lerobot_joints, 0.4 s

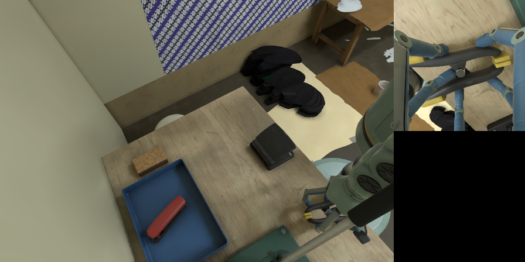R joints -3 17 -15 32 106 6 10, 366 45 49, 1 0 -100, 0 -100 0, 66, tips 0 -35 191, 45 -15 191, 28 39 191, -20 28 191, -9 -3 184. Torso joints 262. Camera 681 66 774, -15 -52 -84, -88 47 -13
{"j1.pos": -3.2, "j2.pos": 17.4, "j3.pos": -14.6, "j4.pos": 32.2, "j5.pos": 106.2, "j6.pos": 6.1, "j7.pos": 10.0, "grip.pos": 36, "thumb_x.pos": 0.0, "thumb_y.pos": -35.2, "thumb_z.pos": 191.3, "index_x.pos": 45.4, "index_y.pos": -14.8, "index_z.pos": 191.0, "middle_x.pos": 28.2, "middle_y.pos": 38.8, "middle_z.pos": 191.1, "ring_x.pos": -20.2, "ring_y.pos": 27.9, "ring_z.pos": 191.1, "little_x.pos": -9.0, "little_y.pos": -2.9, "little_z.pos": 184.0, "t1.pos": 261.5}

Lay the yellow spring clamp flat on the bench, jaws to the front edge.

{"j1.pos": 5.2, "j2.pos": 13.8, "j3.pos": -18.6, "j4.pos": 32.7, "j5.pos": 87.5, "j6.pos": 9.1, "j7.pos": 1.2, "grip.pos": 28, "thumb_x.pos": 0.0, "thumb_y.pos": -13.3, "thumb_z.pos": 184.9, "index_x.pos": 16.8, "index_y.pos": -5.2, "index_z.pos": 185.2, "middle_x.pos": 10.0, "middle_y.pos": 13.9, "middle_z.pos": 184.4, "ring_x.pos": -0.7, "ring_y.pos": 1.5, "ring_z.pos": 180.6, "little_x.pos": -6.0, "little_y.pos": -0.9, "little_z.pos": 183.0, "t1.pos": 261.4}
